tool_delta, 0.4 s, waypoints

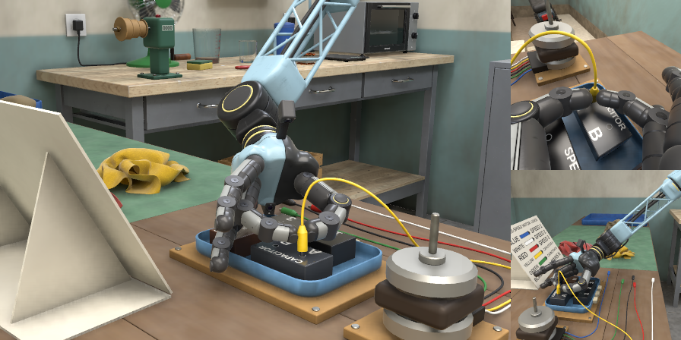R 54 265 722, 21 35 -91, -97 -4 -24, 4, tips 0 -17 158, 30 94 176, 0 10 162, -30 94 177. Base. Camera 333, 0 25 97, 100 -1 0

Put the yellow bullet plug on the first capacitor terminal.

R502500502500494500505t500498500i500500500m500502500r500500500 B500500500
